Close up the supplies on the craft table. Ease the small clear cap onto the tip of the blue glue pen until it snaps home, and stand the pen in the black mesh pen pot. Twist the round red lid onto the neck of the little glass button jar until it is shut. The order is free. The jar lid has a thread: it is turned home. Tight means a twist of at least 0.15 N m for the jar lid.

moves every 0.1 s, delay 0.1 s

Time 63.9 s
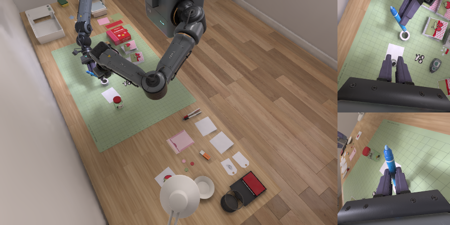C557 R391744476530554421408538491014e385654586 L412721452469590531571500571015e493661387

R522496469482482524500 L508490480501504501500
R521496470483485522500 L501496490500502501500
R520496471486488519500 L495502501500501500500
R517497475492494511500 L492505508
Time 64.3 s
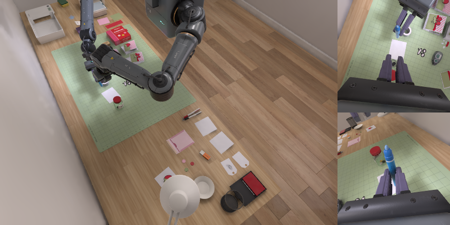C557 R401742462533544416407500464014e384658576 L413719447469589533574500568015e496659384

R514497478497498503500 L493506509
R511498484 L495506508
R508498488 L496504506
R504499494 L497502504
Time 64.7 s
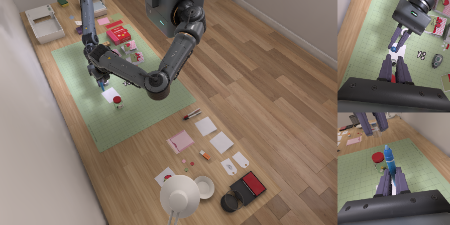C557 R406741454533543416408496462014e383661570 L411721450470589533574500568015e493660387

hold
hold
hold
L496498502
L492497505
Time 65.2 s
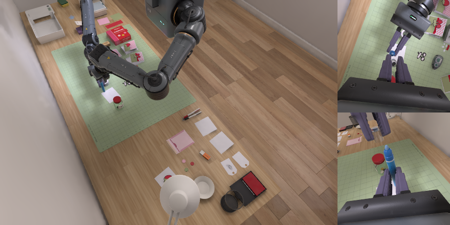C557 R406741454533543416408497462014e383661570 L410721451469589533573500568015e492660387

R500500500 L491499506
L491502505499500500500
L494504504
L498505502
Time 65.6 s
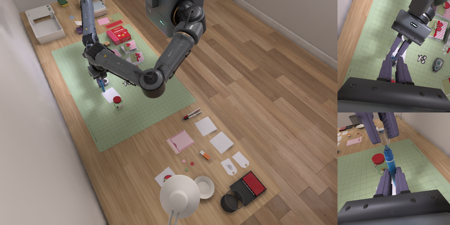C557 R406741454533543416408497462014e383661570 L406722453470590532574501568015e488660389

L500504500
hold
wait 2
L500502500501499500500
L500503500501498499500
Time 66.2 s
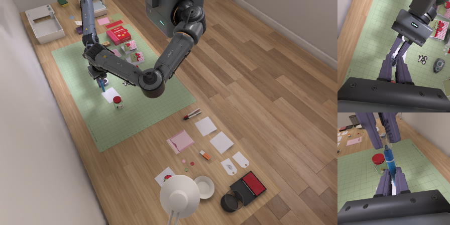C557 R406741454533543416408497462014e383661570 L406723453469590532573501568015e488661390

L500504500
L499505501
L499507501
L500508501
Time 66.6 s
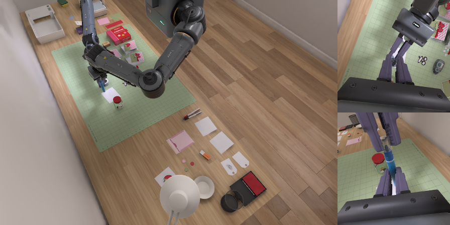C557 R406741454533543416408497462014e383661570 L406725454470590533572499569015e488662390

L500506501
L500506500
L500507500
L500507500
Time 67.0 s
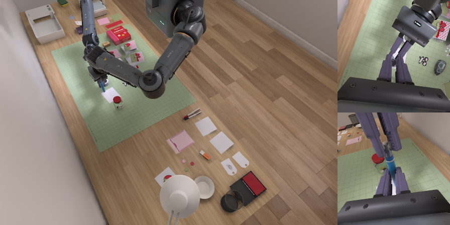C557 R406742454533544416407497462014e383661570 L406727454469589533572500569015e488663390

hold
hold
L501502500
L501500500
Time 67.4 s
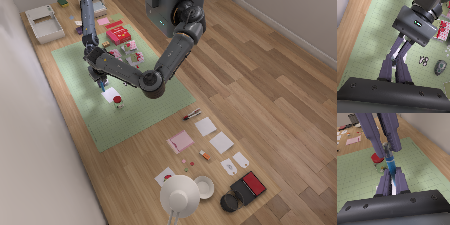C557 R406742454533544416408497462014e383661570 L406727454469589533572500569015e488663390

L501498500
L500496500
hold
hold
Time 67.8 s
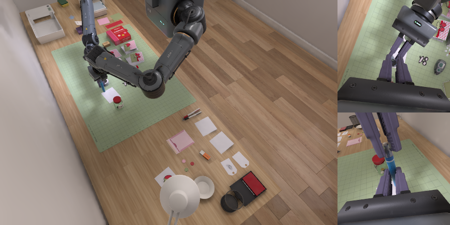C557 R406741453533543416408497462014e383661570 L406726454470590532572500569015e488662390

hold
R500501501500500500524
hold
hold
R500501500
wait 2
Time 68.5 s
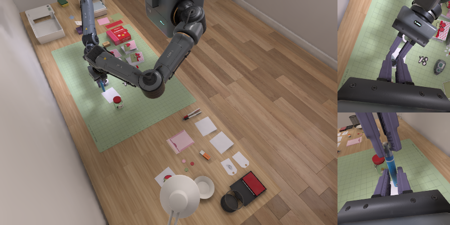C557 R406741454533543416408497462034e383661570 L406726454470590532572499569015e488663390

R499499501 L501499499
R497496508 L504494494
R494492516501501500505 L508488488
R490490522505504499500e498480519 L513481480
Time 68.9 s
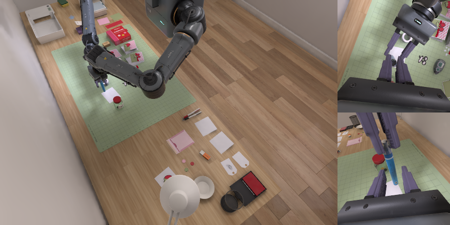C557 R405740456533543416408497462043e383659574 L407724452470590532572500569015e490661388

R488490524510507497503e500481524 L518476474
R488491523515511496500 L524476468
R489494521518514495500 L530479464500499499500
R488495518518517495500 L535485463501494497500e541478482
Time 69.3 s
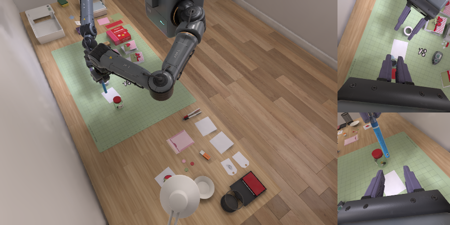C557 R400736467524556421403507476046e384650583 L416714439469590532572500569015e504655380

R488496518518518495504 L538491463501489494500e541478485
R488496518518519496500 L540496464501485492500e540480489
R487497518518519497500 L541500466501483492500e540484492
R487497517516520497500 L541501465500482492500e541489495
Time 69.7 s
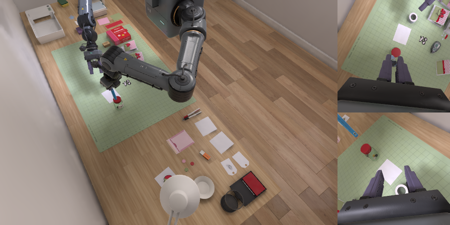C557 R395734475508575434402516507050e383642585 L434710423472592528557493582015e523646375

R488497517516521498500 L542501464500481491500
R488496517515521499500 L542500464500480492500
R487496517514522500500 L541501464499480492500
R487496517512521501500 L541501465499479492500
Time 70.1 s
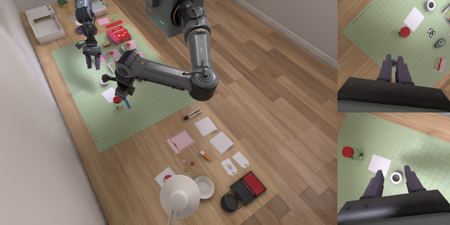C557 R389732483491588453410513541050e382636581 L452711407476595520529488595015e541643375

R487496516511518502500e497487480 L541501465499478492500
R490496514509515502500e498487482 L542501465499477493500
R491496512507513502500 L541500464498476494500
R493498510505510502500 L542500465497476494500
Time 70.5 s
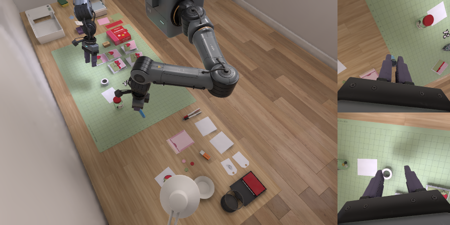C557 R384730490479593470424504565050e381631575 L471711391481598511493488599015e558641378

R495498506503507501500 L539500467497478494500
R498499503502504500500 L527500477498484496500
R499499501 L513500488499492498500
L507501493500495499500
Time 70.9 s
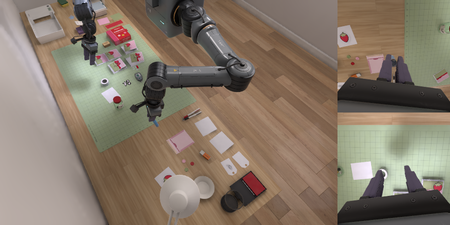C557 R382729493475594476430500572050e381630573 L485711379486599503465492593015e567639382

L507501494500496499500
L508500494499496499500
L507500494499496500500
L506501495499496500500
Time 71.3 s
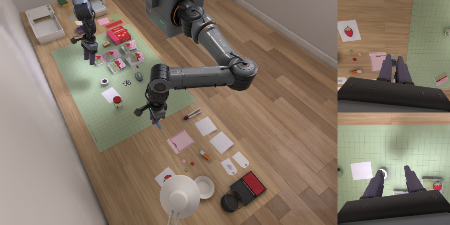C557 R382729493475594476430500572050e381630573 L488711376487599501459493591015e569639383

L507500494499495499500
L508499493499496499500
L507499493500496499500
L507500494500495499500
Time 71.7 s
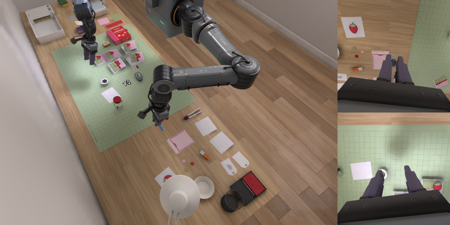C557 R382729493475594476430500572050e381630573 L492711373488599499453495588015e571638384

L516500486498490499500e511496506
L531500473497482498500
L541500466496476497500
L543500464495475498500
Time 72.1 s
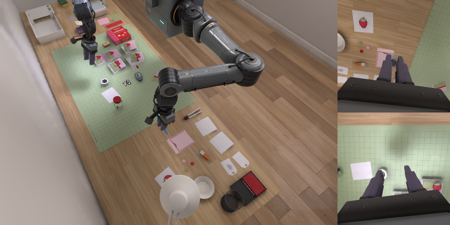C557 R382729493475594476430500572050e381630573 L502711364491599495435498576015e578636388

Re501500500 L542500464495476499500e516467515
L542500464495476499500e512461514
L548498457494472499500
L552496452492471500500
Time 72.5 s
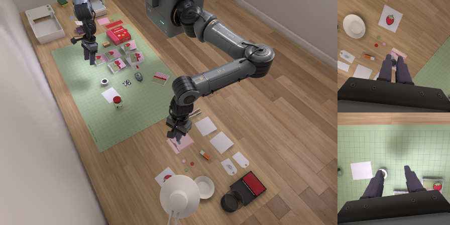C557 R382729493475594476430500572050e381630573 L518712351496599487413503550015e584626394

L546497460493476500500
L541500466494478501500
L541501466494479502500
L542500464494480502500
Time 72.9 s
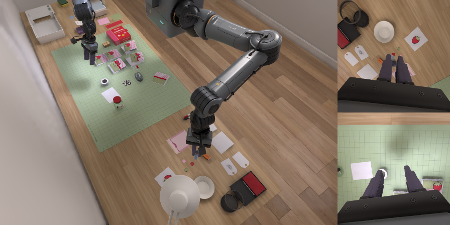C557 R382729493475594476430500572050e381630573 L539711332502597476401506513015e587621397

L542499464494481502500
L541500465494482502500
L539500467494485502500e501506499
L536500470495488501500
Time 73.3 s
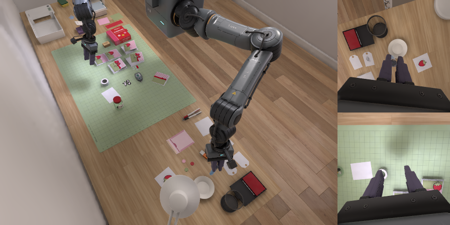C557 R382729493475594476430500572050e381630573 L558711316507595469401502484015e588621398

L530500475497492501500
L525500479
L520500484
L514501488
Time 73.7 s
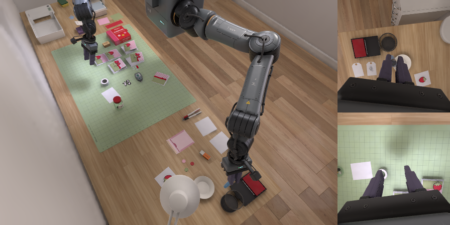C557 R382729493475594476430500572050e381630573 L571711305509594467403500474015e586624395

L508500493
L503500497
hold
hold
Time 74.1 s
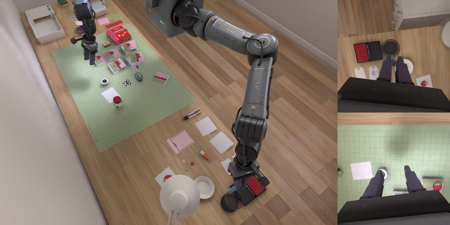C557 R382729493475594476430500572050e381630573 L574711302509594467403500475015e585624394

L500500499
L503503494
L506508488499499500500
L508517484
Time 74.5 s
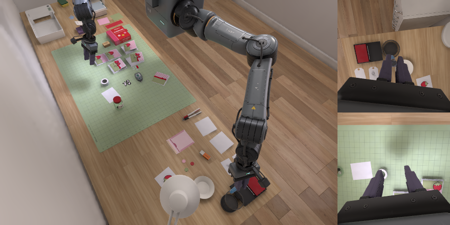C557 R382729493475594476430500572050e381630573 L575712300509594467403500474015e583626393

L509526484499499499500
L506533490
L502537496
L500536499
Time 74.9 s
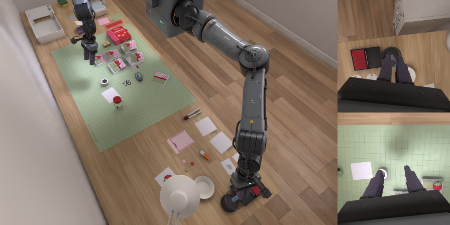C557 R382729493475594476430500572050e381630573 L578724295510593466404500473015e578634388

L500532500
L500526500
L500520500
L500514500
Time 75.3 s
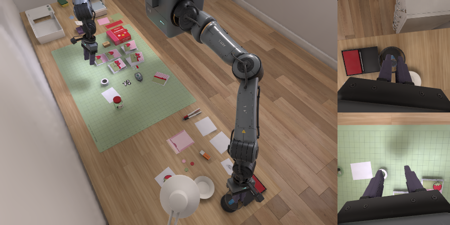C557 R382729493475594476430500572050e381630573 L578738295510593466404500473015e575640386

L499510500
hold
L501501500
hold
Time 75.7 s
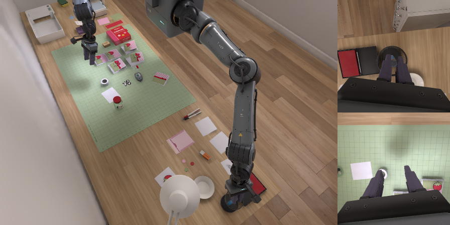C557 R382729493475594476430500572050e381630573 L577741295510593465404500473015e574641385

hold
L500500500500500500523
hold
hold
hold
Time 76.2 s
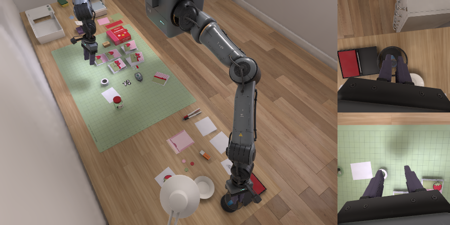C557 R382729493475594476430500572050e381630573 L578741295510593465404500473023e574641385

hold
hold
L499499500
L499493502
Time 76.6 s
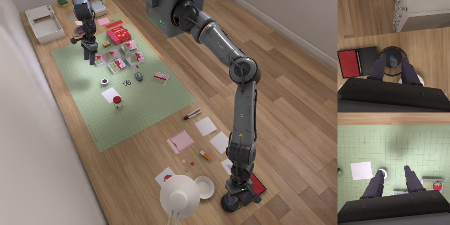C557 R382729493475594476430500572050e381630573 L578741295510593466404500473038e574641385

L499485504
L499477507
L497472510
L495470515
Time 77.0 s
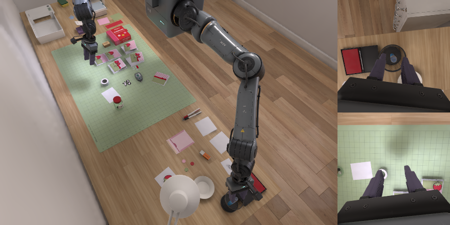C557 R382729493475594476430500572050e381630573 L577734297510593465404500473038e579633388

L494472519e519478517
L494478520e516482515
L495484518
L496488514
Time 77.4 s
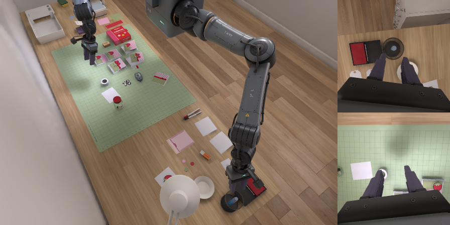C557 R382729493475594476430500572050e381630573 L574722305510593465404500473038e586624395

L497491511
L498495506
hold
hold
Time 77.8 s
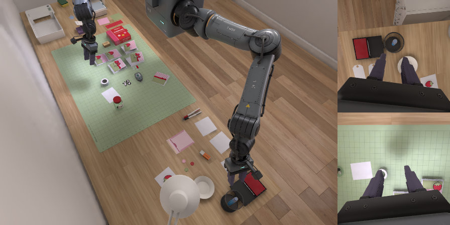C557 R382729493475594476430500572050e381630573 L573719309510593465404500473038e587622397

hold
hold
hold
hold
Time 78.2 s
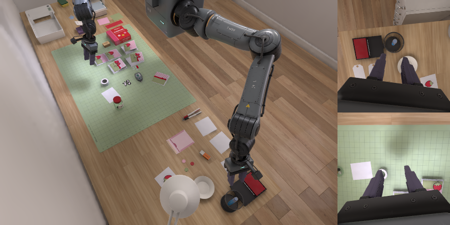C557 R382729493475594476430500572050e381630573 L573719309510593465404500473038e587622397

hold
hold
hold
hold
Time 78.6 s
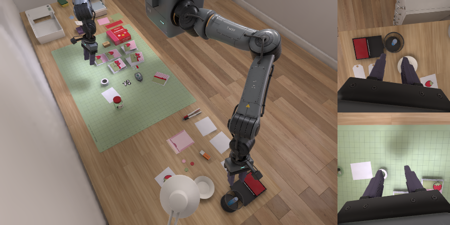C557 R382729493475594476430500572050e381630573 L573719309510593466404500473038e587622397

done
